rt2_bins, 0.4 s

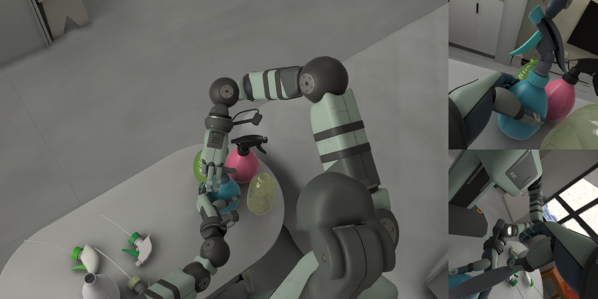R 407 -169 645, -17 32 -93, -47 80 36, 49, tips 13 11 104, 20 72 106, 5 72 106, -9 34 55. L 428 -218 499, 9 -93 -36, -99 -10 0, 70, tips 14 5 105, 19 -75 106, 4 -80 106, -10 -83 103. Camera 42 234 1624, 35 -41 -84, -76 -65 1

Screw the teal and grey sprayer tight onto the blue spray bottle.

0 132 100 136 113 73 180 90 129 127 129 128 128 128 128 128 128 128 128 128 128 128 128 128 128 128 82 128 128 128 128 128 128 128 128 128 128 128 128
